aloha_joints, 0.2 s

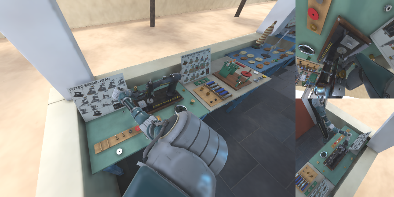R joints 22 17 10 69 -44 -96 -73, 426 -528 185, -50 -87 1, 22 -13 -97, 34, tips 15 22 124, 23 71 125, 6 71 125, -10 40 66, -22 40 58. Torso joints 840. Base. Head -57 50. Camera 95 -69 797, 35 -53 -77, -84 -55 0
[0.388, 0.289, 0.167, 1.206, -0.766, -1.673, -1.267, 0.35, 0.015, 0.022, 0.124, 0.023, 0.071, 0.125, 0.006, 0.071, 0.125, -0.010, 0.040, 0.066, -0.022, 0.040, 0.058, 0.840, 0.000, 0.000, 0.000, -0.990, 0.875]

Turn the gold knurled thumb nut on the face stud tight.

[0.514, 0.316, 0.153, 1.007, -0.717, -1.811, -1.515, 0.35, 0.015, 0.022, 0.124, 0.023, 0.072, 0.126, 0.006, 0.071, 0.125, -0.010, 0.041, 0.066, -0.021, 0.040, 0.059, 0.840, 0.000, 0.000, 0.000, -0.990, 0.875]
